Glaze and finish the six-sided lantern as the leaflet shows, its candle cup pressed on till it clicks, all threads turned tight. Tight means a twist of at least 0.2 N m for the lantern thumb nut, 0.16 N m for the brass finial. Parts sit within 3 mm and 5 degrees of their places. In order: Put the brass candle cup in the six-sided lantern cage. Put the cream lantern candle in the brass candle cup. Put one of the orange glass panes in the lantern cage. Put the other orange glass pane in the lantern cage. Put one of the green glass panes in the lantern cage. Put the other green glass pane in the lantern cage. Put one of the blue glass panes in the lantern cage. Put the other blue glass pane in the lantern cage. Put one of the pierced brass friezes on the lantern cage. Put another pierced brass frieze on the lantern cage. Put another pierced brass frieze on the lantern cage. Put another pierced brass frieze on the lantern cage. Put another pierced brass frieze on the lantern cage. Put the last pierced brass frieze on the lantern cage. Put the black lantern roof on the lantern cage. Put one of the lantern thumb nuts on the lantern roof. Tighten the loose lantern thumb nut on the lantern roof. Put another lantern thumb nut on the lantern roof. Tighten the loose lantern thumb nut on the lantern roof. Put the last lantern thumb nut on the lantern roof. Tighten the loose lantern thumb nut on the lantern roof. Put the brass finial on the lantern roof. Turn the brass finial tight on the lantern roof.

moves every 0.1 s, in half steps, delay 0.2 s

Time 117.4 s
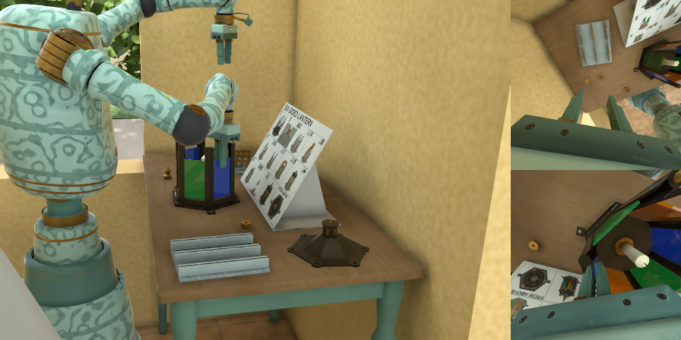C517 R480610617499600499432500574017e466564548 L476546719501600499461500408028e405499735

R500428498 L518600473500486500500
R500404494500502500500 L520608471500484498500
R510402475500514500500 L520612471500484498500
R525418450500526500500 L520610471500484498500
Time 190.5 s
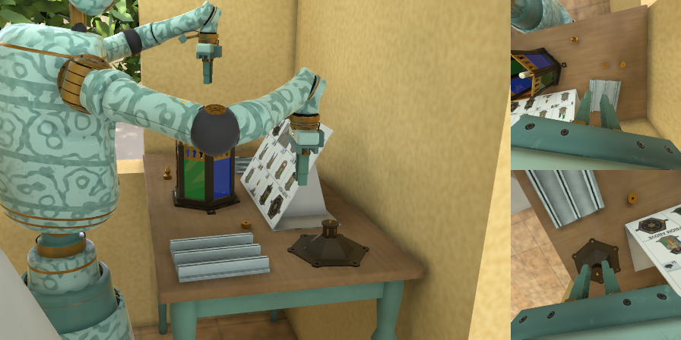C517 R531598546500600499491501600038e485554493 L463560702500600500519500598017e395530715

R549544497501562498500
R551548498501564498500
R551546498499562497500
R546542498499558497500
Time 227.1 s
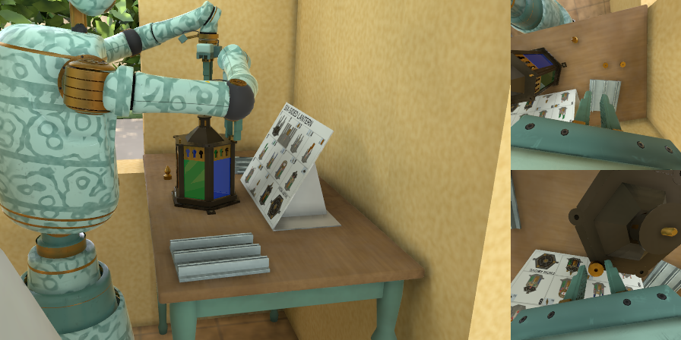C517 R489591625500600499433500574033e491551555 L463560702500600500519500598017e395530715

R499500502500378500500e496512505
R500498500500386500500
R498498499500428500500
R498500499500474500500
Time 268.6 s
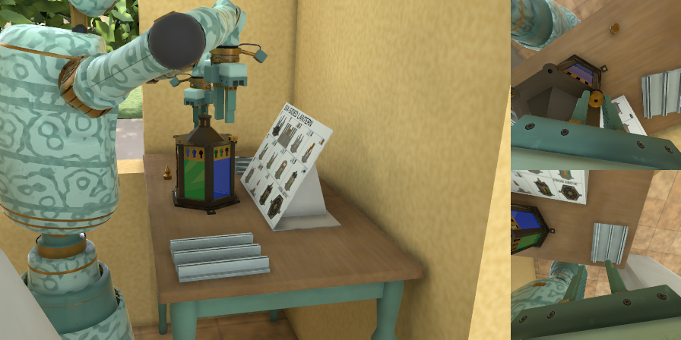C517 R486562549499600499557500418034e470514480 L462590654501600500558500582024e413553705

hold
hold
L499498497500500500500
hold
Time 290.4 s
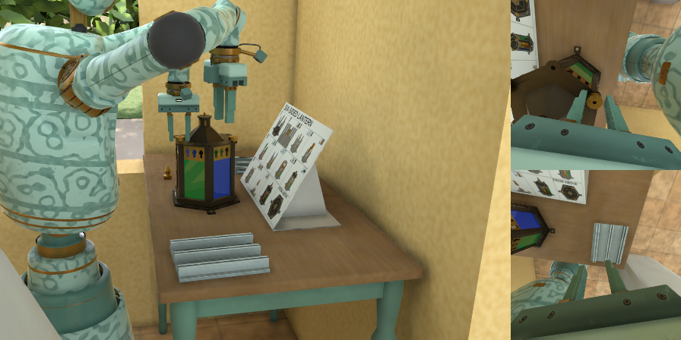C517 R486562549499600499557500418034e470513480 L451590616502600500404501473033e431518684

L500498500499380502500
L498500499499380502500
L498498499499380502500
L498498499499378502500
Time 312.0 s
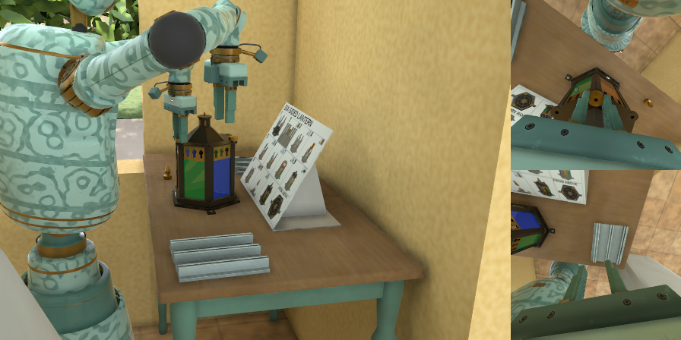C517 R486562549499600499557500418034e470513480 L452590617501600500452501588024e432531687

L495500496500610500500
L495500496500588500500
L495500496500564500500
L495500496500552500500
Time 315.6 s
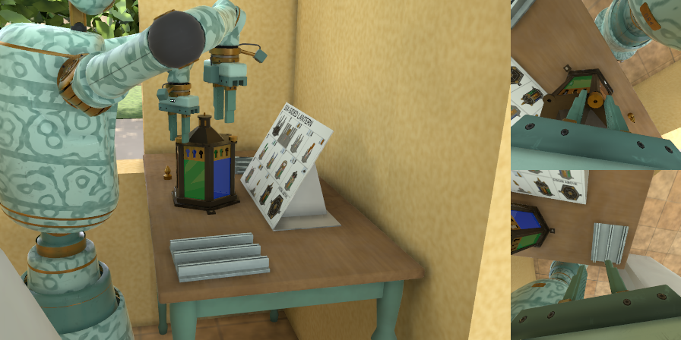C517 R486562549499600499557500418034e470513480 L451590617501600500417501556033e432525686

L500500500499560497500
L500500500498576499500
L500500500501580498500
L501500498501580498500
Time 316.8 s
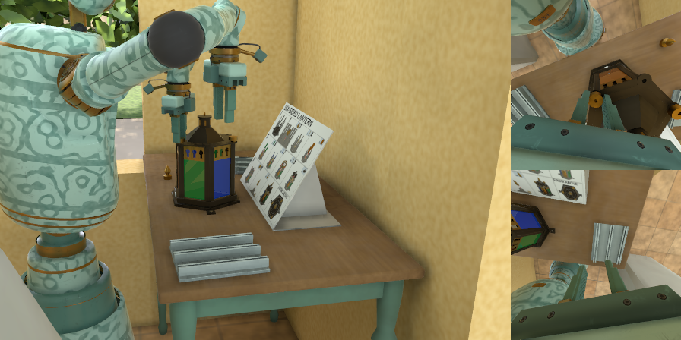C517 R486561549500600499557500418034e470513480 L451590617501600500541500591024e433541687

L501498494499580497500
L501498494498580499500
L501498494498580499500
L501498494499580497500e500538489
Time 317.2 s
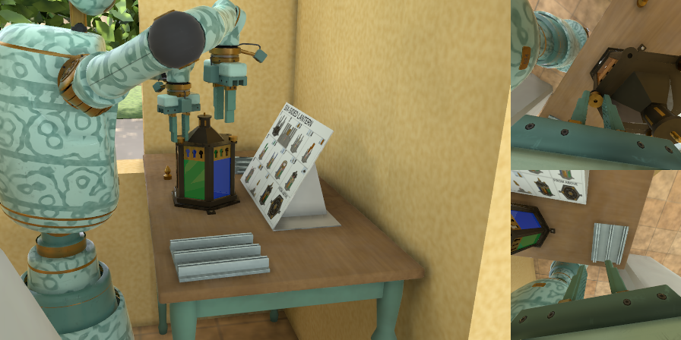C517 R486561549500600499557500418034e470513480 L451590617501600500584499554024e433548686

L499498493499574497500
L499498493499548497500
hold
hold
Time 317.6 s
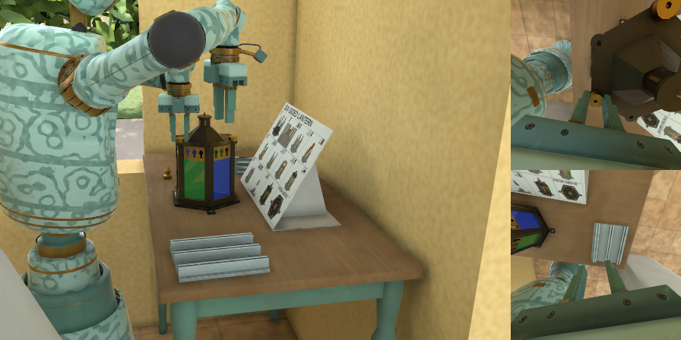C517 R486562549499600499557500418034e470513480 L451590618501600500600499500024e433555685

L499498493498500499500
hold
L499498497500500500500
hold
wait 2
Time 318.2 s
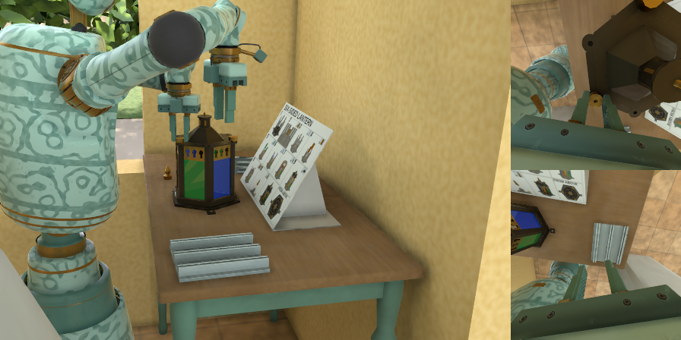C517 R486562549499600499557500418034e470513480 L451590618501600500600499492024e433556685

L498500499
hold
hold
hold
L499498497500492500510
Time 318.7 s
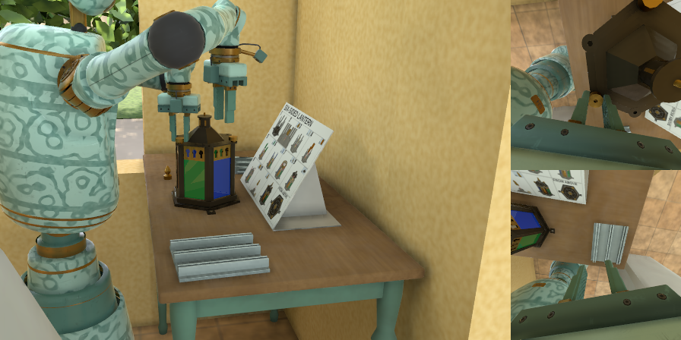C517 R486562549499600499557500418034e470513480 L451590618501600500600499492024e433556685

L500498496498452499509
L498498495498408499500
L497498497499384502500
L498498499499380502500e501454507
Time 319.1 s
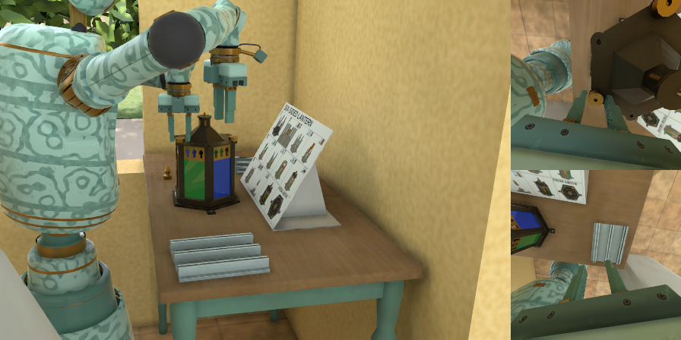C517 R486562549499600499557500418034e470513480 L451590617501600499599499516033e433554685

L500498500498382499500
L498498499498382499500
L500498500499382502500
L498498499499382502500
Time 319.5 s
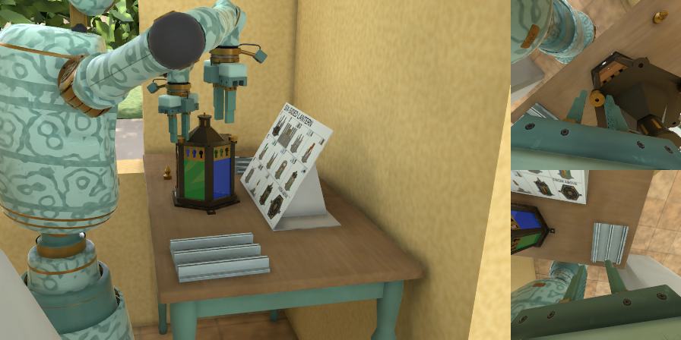C517 R486562549499600499557500418034e470513480 L451590617502600499551500586033e433544687

L500498500499382502500e496456500
L497498501500382500500
L497500501500382500500
L498500499499390502500
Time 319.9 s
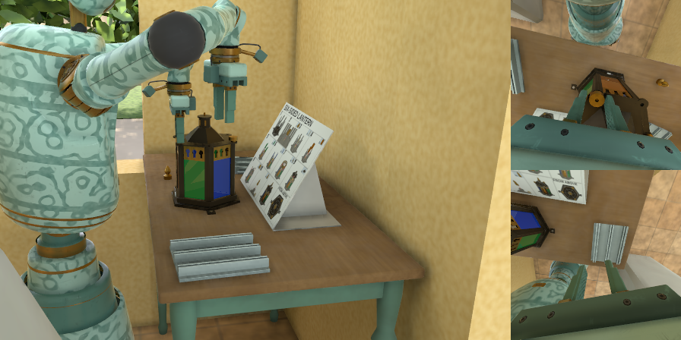C517 R486562549499600499557500418034e470513480 L451590617501600500467501595033e433533687

L500498500497430501500
L500498500498474499500
L499500502500496500500
L498500499
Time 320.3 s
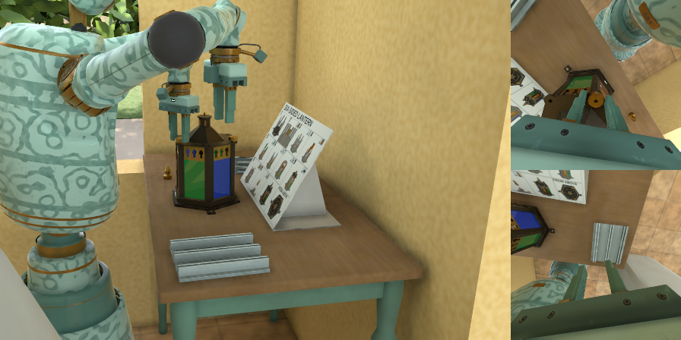C517 R486562549499600499557500418034e470513480 L451590617501600499417502556033e431525686

L498498499500506500467
L498498499500534500500
L500500500501562498500
L500500500501576498500
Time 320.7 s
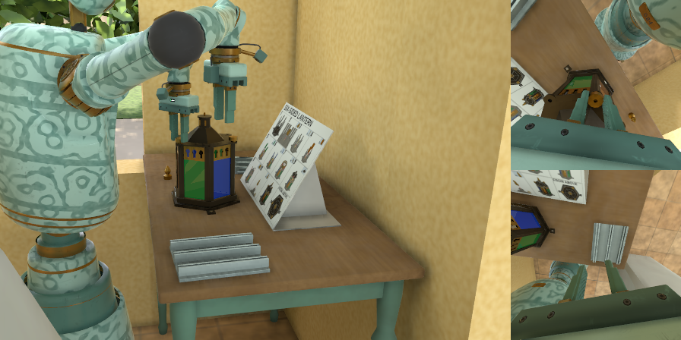C517 R486562549499600499557500418034e470513480 L451590617501600499420501559026e431525686

L500498500501580498500
L501498498500580500500
L501498498500580500500e504538500
L501498498501580498500
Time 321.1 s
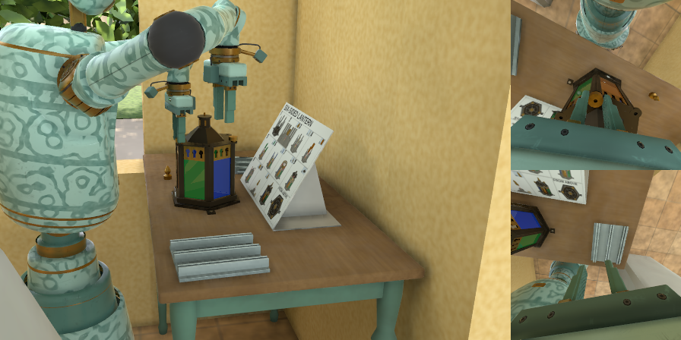C517 R486562549499600499557500418034e470513480 L451590617501600500462501593026e432530687

L501498498499576497500
L502500496498558499500
L500500496498538499500
L498500499500498500500
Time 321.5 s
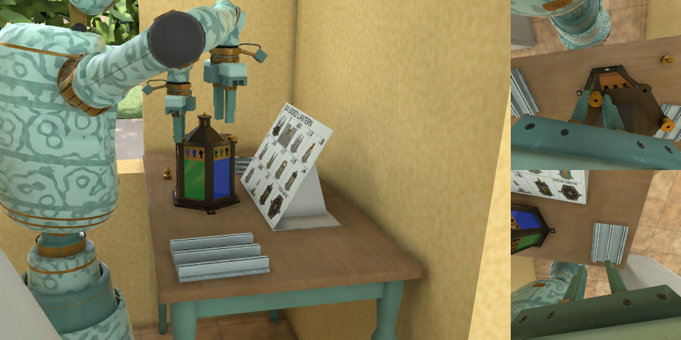C517 R486562549499600499557500418034e470513480 L451590617501600500517500599024e433537687

hold
hold
hold
hold
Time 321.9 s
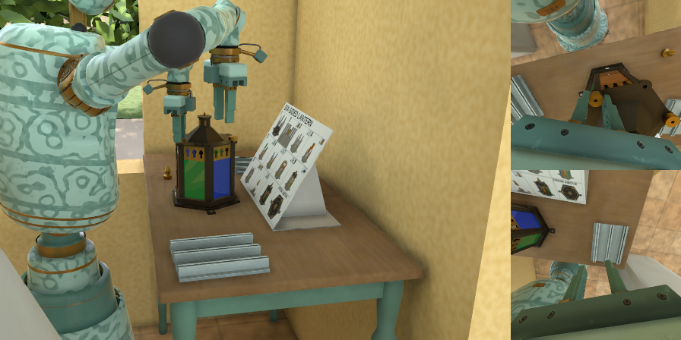C517 R486562549499600499557500418034e470513480 L451590617501600500520500598024e433538688

L498500499500510500500
L498500499500522500500
L498500499500530500500
L498500499500530500500
L498500499500524500500
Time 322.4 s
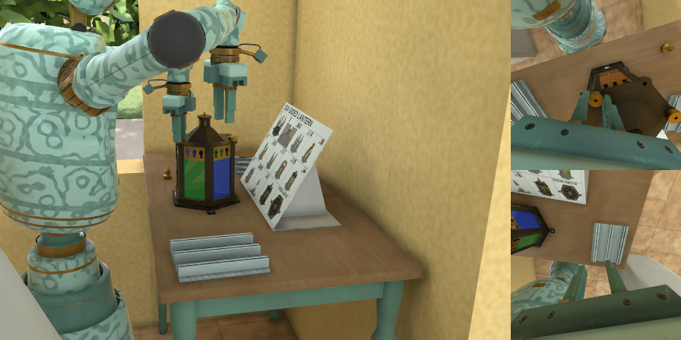C517 R486562549499600499557500418034e470513480 L451590617501600500529500596024e433539688

L498498499500516500500
L499498497500512500500
L499498497500508500500
L499498497500506500500
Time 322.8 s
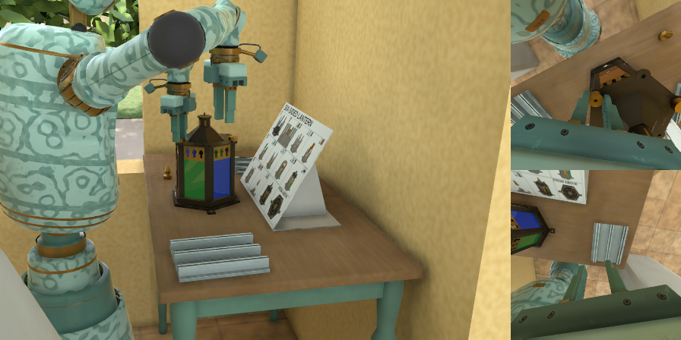C517 R486562549499600499557500418034e470513480 L451590617501600500542500591024e433540687

hold
hold
L498498499500502500510
hold
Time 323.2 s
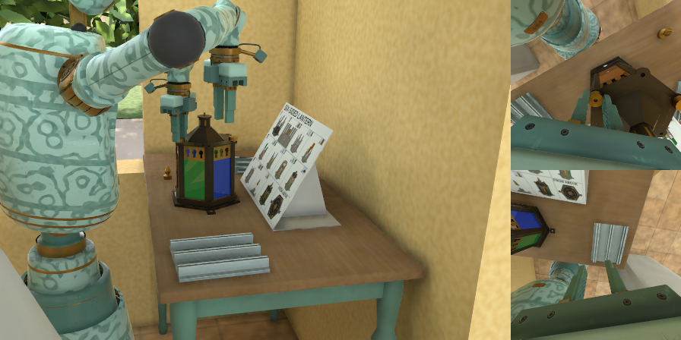C517 R486562549499600499557500418034e470513480 L451590617501600500544500590024e433541687

hold
L500500500
L500490500
L500472500
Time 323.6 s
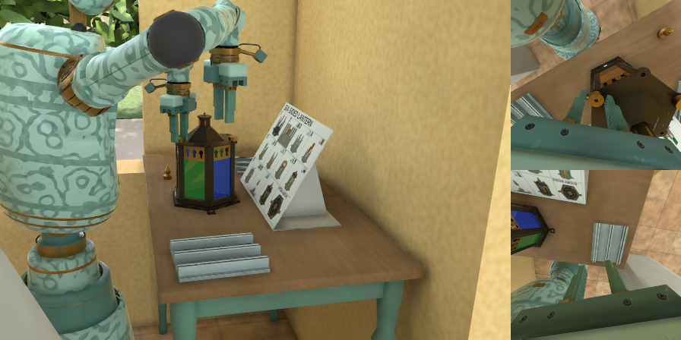C517 R486562549499600499557500418034e470513480 L451590617501600500545499589034e433541687

L493460521500492500510
L480460557500482500500
L470470589500476500500
L464486607500474500500
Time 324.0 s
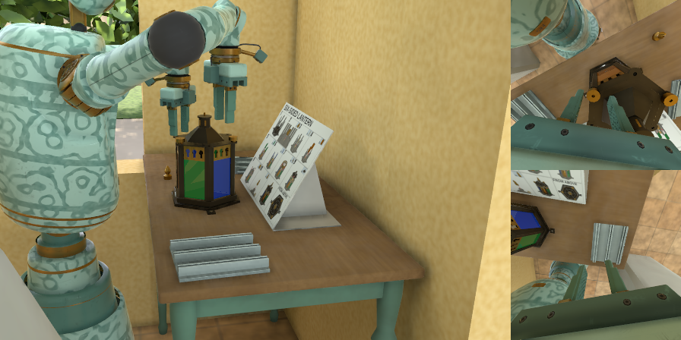C517 R486562549499600499557500418034e470513480 L450584620501600500542500591044e432536689

L462500612500476500500e398512584
L459510613501476503500
L459520613501476503500
L460530611502476501500
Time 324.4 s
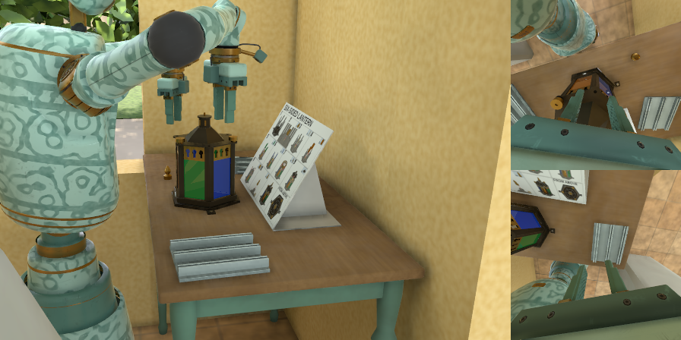C517 R486562549499600499557500418034e470513480 L443582642502600499525500597044e414534706

L464548602502474501500
L469568591502470501500
L473586576502470501500
L479602558502472501500
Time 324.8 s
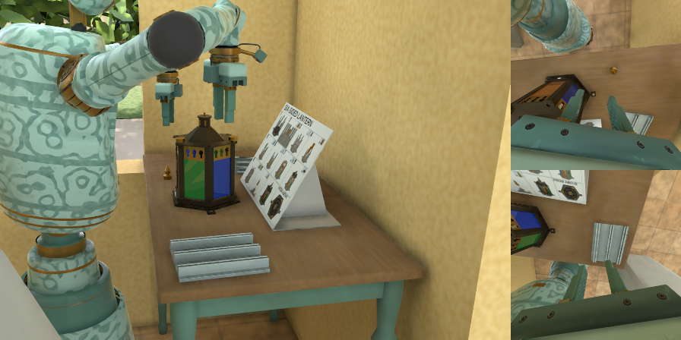C517 R486561549499600499557500418034e470513480 L435590664501600499506501600044e388541717

L482608540502474501500
L490606524500476500500
L494590513500480500500
L496566505501486498500
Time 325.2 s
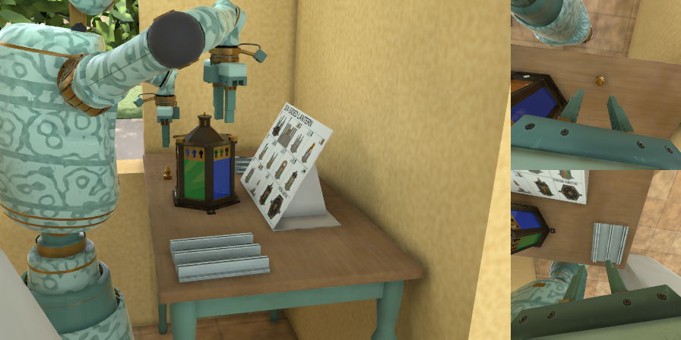C517 R486562549499600499557500418034e470513480 L431611676501600499486501599044e374550719

L497540501
hold
hold
L500500500500498500500
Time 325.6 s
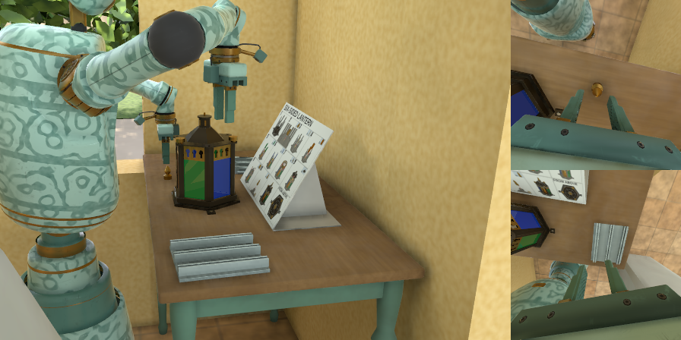C517 R486562549499600499557500418034e470513480 L431623677501600499478501598044e372556718

hold
hold
L502512505
L505526509
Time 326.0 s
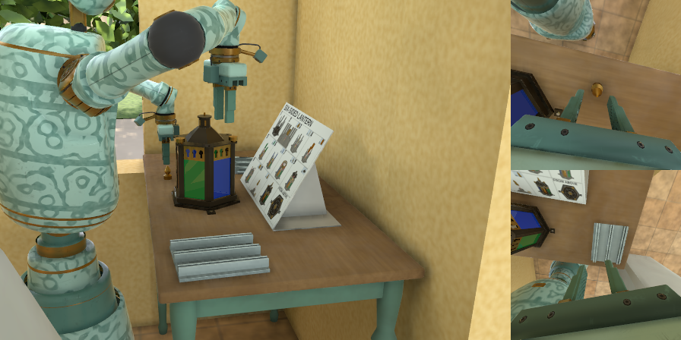C517 R486562549499600499557500418034e470513480 L431623677501600499477501597044e372556718

L504540506
L501548503
L500546500
L500536500
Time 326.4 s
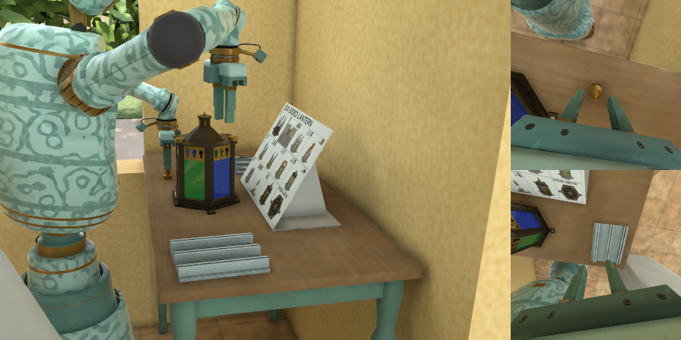C517 R486562549499600499557500418034e470513480 L432630678501600499477501597044e372558718

L498522499
L498512499
hold
hold
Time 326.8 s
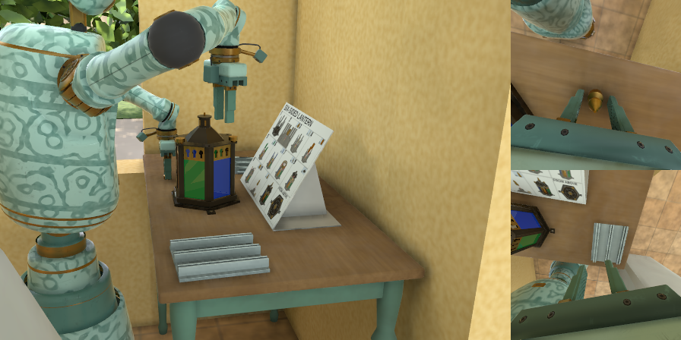C517 R486562549499600499557500418034e470513480 L432637678501600500477501597044e373562717

L500500500500500500460
L500500500500500500460
L498500499500500500460
L498498499500500500490
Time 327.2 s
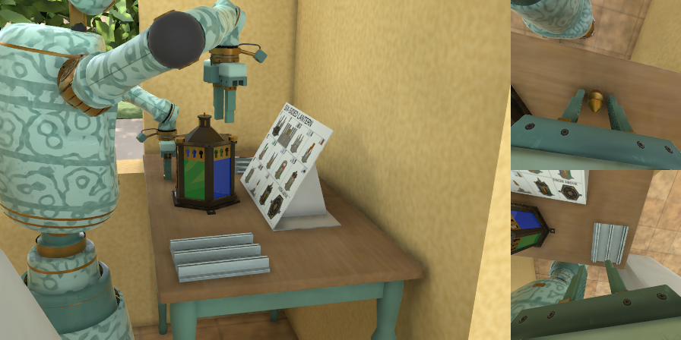C517 R486562549499600499557500418034e470513480 L432637678501600500477501597028e373562717

L500498500500500500490
L500500500500500500490
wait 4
L500480500
L500456500
L500422500
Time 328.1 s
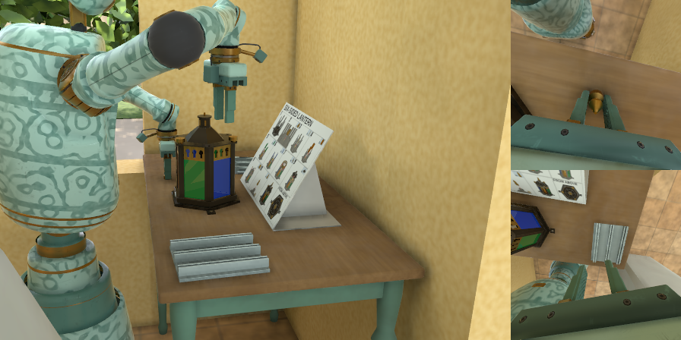C517 R486562549499600499557500418034e470513480 L432637678501600500477501597026e373562717

L501396498
L504380495502496501500
L509378489502486501500
L520390474499466502500
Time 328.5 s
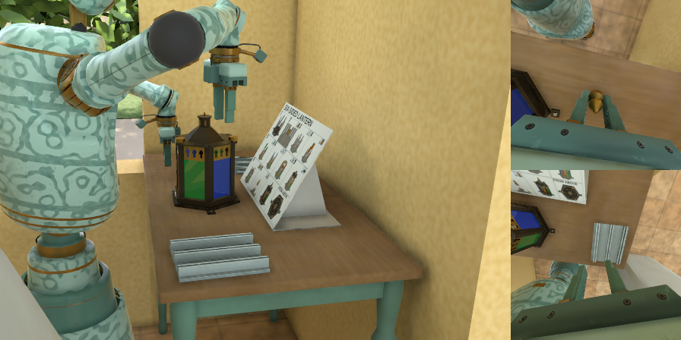C517 R486562549499600499557500418034e470513480 L432623678502600499477501597026e372556718

L534404458499448502500e566452498
L540426448499438502500
L544438445500432500500
L542446444500432500500
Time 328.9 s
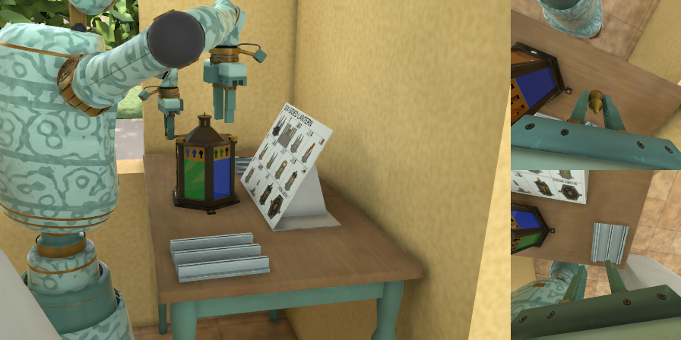C517 R486562549500600499557500418034e470513480 L436600673501600500456501590026e379547719

L541446446500432500500
L541446446498432499500
L541448446498432499500
L542446444500432500500
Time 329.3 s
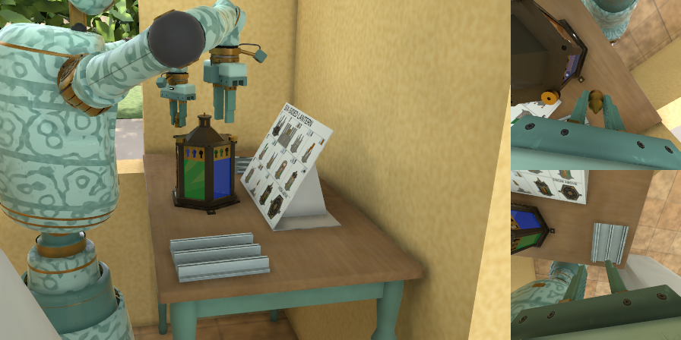C517 R486562549500600499557500418034e470513480 L445587661501600500418501557026e396536715

L542446444500432500500
L542446444498432499500
L541446446498432499500
L539448445498434499500
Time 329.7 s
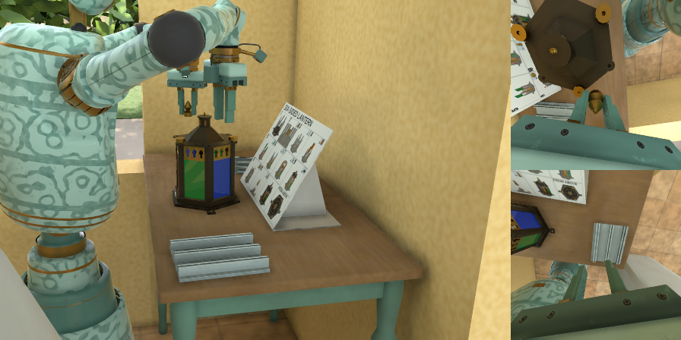C517 R486562549500600499557500418034e470513480 L454576649501600500401501511026e409523707

L539450445500434500500
L537458451500436500500
L531472459498440499500
L519490476498454499500
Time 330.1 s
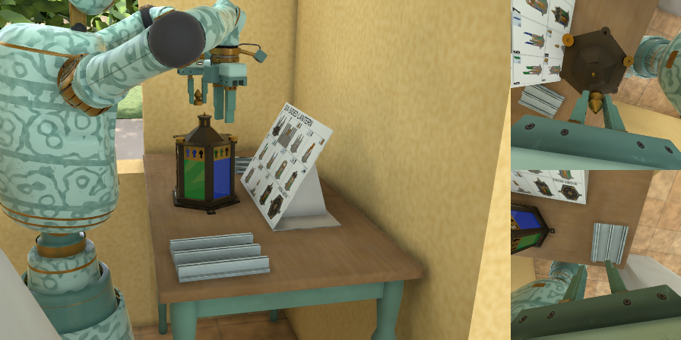C517 R486562549500600499557500418034e470513480 L463565638501600500407501463026e417509695

L507504488500470500500
L502506496500486500500
hold
hold
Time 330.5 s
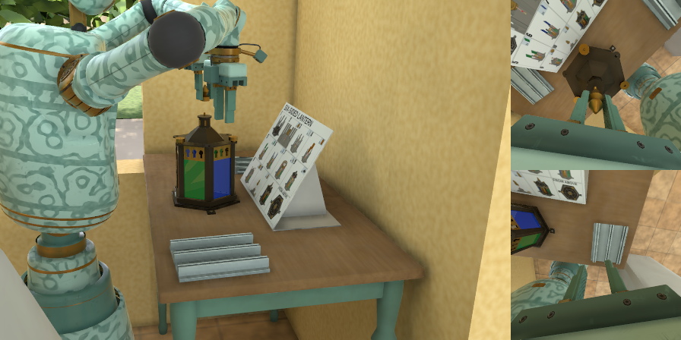C517 R486562549499600499557500418034e470513480 L467562632501600500426500433026e421503687

hold
L497514501
L497528501
L497534503499500497500
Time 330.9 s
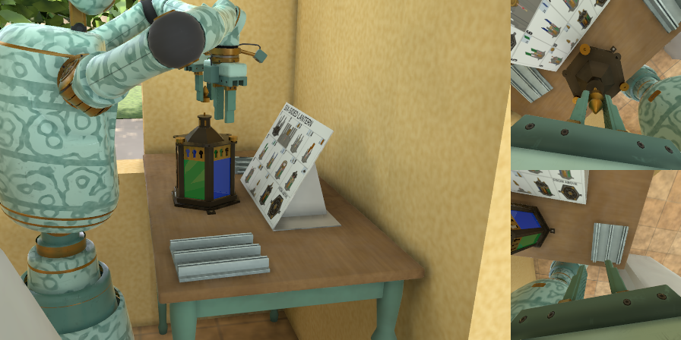C517 R486562549499600499557500418034e470513480 L467563632501600500427500432026e421503687

L497530503
L497518501
hold
hold
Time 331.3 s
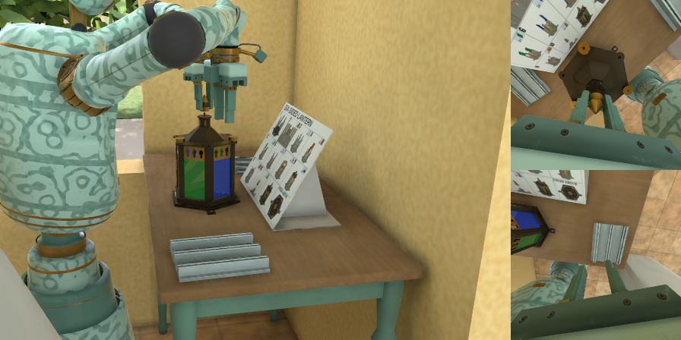C517 R486562549499600499557500418034e470513480 L467570632502600499427501432026e421507689

hold
L498498499500494500500
L498500499500464500500
L498504499499434502500
L498504499499420502500
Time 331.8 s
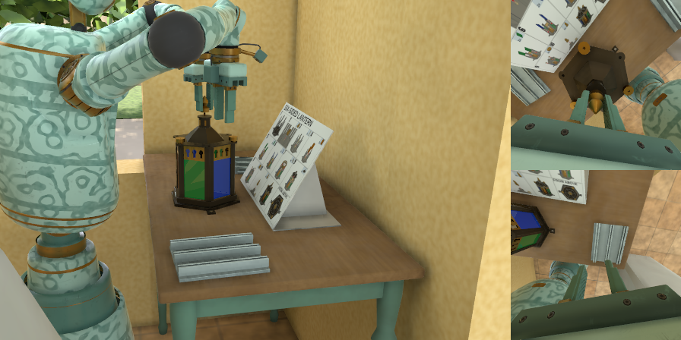C517 R486562549499600499557500418034e470513480 L467570632502600499428501431026e422507689

L500504500500416500500
L498504499500414500500
L498504499500414500500
L498500499500416500500
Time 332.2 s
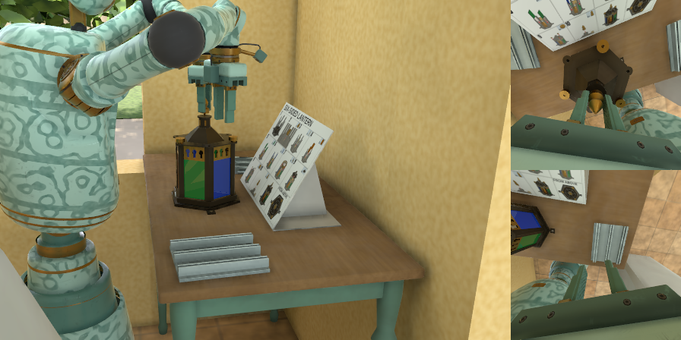C517 R486562549499600499557500418034e470513480 L467571632502600500474500403026e420501686

L498500499500416500500
L498502499500416500500
L498504499498416499500
L498504499498416499500
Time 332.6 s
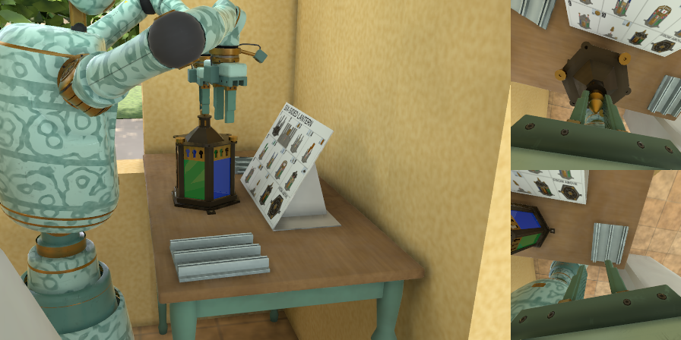C517 R486562549499600499557500418034e470513480 L467572632502600500536500407026e418494681

L498504499499428502500
L498504499499494502500
L500504500500566500500
L500504500500604500500
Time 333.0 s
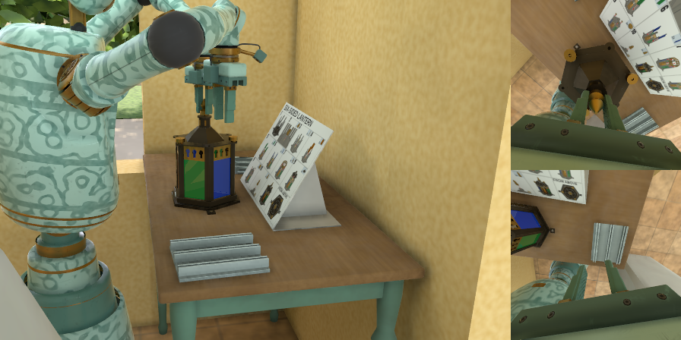C517 R486562549500600499557500418034e470513480 L467572632502600500581498441026e416488676

L500504500501614498500
L500502500501616498500
L501502498500616500500
L501502498500616500500
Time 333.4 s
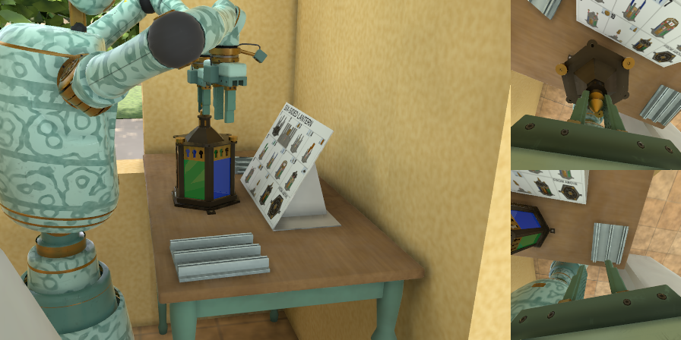C517 R486562549500600499557500418034e470513480 L467572632502600500533499406026e419495682

L502502496500616500500
L502502496501616498500
L502502496499616497500
L500502496499614497500
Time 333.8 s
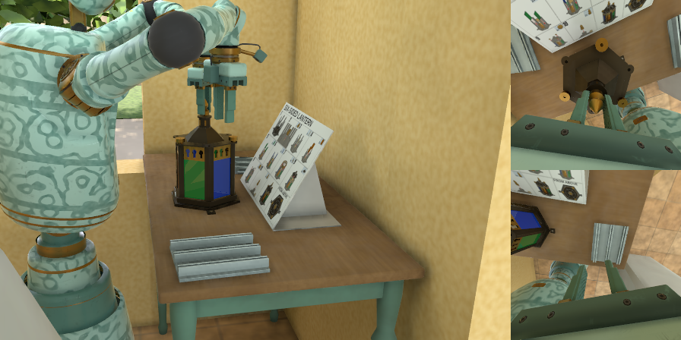C517 R486561549500600499557500418034e470513480 L467573633501600500453500412026e422506688

L500502496501616498500
L500502496501616498500
L500502496501616498500
L498502495500614500500
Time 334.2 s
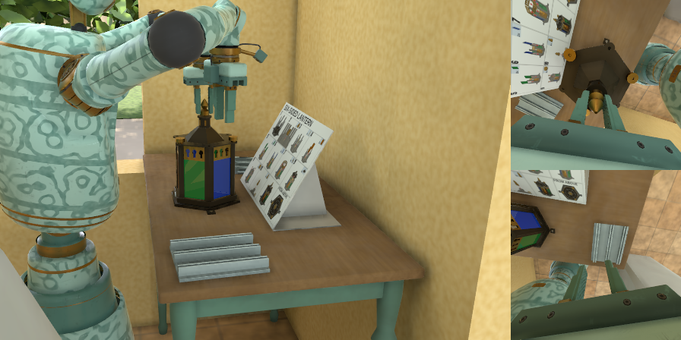C517 R486562549499600499557500418034e470513480 L467573633501600500403501475026e424516691

L498502495498616499500
L498502495498616499500
L498502495500616500500
L498502495501616498500
